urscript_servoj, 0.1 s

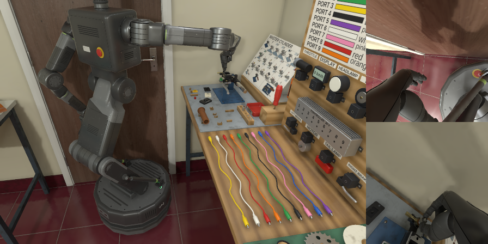R joints 82 53 -96 69 109 -42 -40, 585 -331 966, 7 -6 -100, 71 71 1, 2, tips 16 34 124, 16 57 126, 6 45 63, -10 43 56, -22 42 50. L joints -44 6 1 76 3 -39 89, -70 258 531, -11 -55 -83, 5 -84 54, 96, tips 15 12 123, 21 -106 124, 4 -106 125, -13 -107 122, -28 -104 102. Torso joints 384. Base. Camera -740 -973 1484, 68 50 -54, 59 -81 0
servoj([1.4283, 0.9179, -1.6812, 1.2101, 1.9076, -0.7313, -0.7040]) # right
rq_move(249) # right
set_thumb([0.016, 0.034, 0.124]) # right
set_index([0.016, 0.057, 0.126]) # right
set_middle([0.006, 0.045, 0.063]) # right
set_ring([-0.010, 0.043, 0.056]) # right
set_little([-0.022, 0.042, 0.050]) # right
servoj([-0.7698, 0.1122, 0.0240, 1.3312, 0.0593, -0.6829, 1.5579]) # left
rq_move(0) # left
set_thumb([0.015, 0.012, 0.123]) # left
set_index([0.021, -0.106, 0.124]) # left
set_middle([0.004, -0.106, 0.125]) # left
set_ring([-0.013, -0.107, 0.122]) # left
set_little([-0.028, -0.104, 0.102]) # left
set_torso([0.384])
set_base([0.000, 0.000, 0.0000])

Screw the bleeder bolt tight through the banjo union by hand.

servoj([1.4355, 0.9240, -1.6797, 1.2192, 1.9032, -0.7368, -0.6961]) # right
rq_move(254) # right
set_thumb([0.019, 0.050, 0.119]) # right
set_index([0.019, 0.040, 0.119]) # right
set_ring([-0.011, 0.043, 0.055]) # right
set_little([-0.021, 0.041, 0.051]) # right
servoj([-0.7711, 0.1120, 0.0242, 1.3312, 0.0589, -0.6809, 1.5581]) # left
set_base([0.000, 0.000, -0.0001])
